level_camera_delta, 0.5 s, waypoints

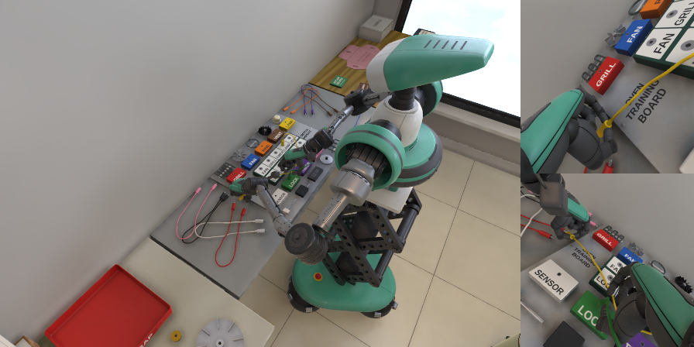R 128 1051 936, -8 98 -19, -93 -1 36, 7, tips 17 31 106, 18 63 108, 7 43 74, -10 41 65, -22 40 58. L -66 1106 851, -6 100 -3, 58 1 -82, 1, tips 18 -35 106, 18 -58 108, 7 -45 63, -10 -43 56, -22 -42 51. Base. Camera 1942, 0 75 67, 100 0 0

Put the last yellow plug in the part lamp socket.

R501504498513500495493t500504500i500495500m499500500r500499501l501499502 L500500500500500500499t501491496i502511493m500500500r500500500l500500500 B500500500
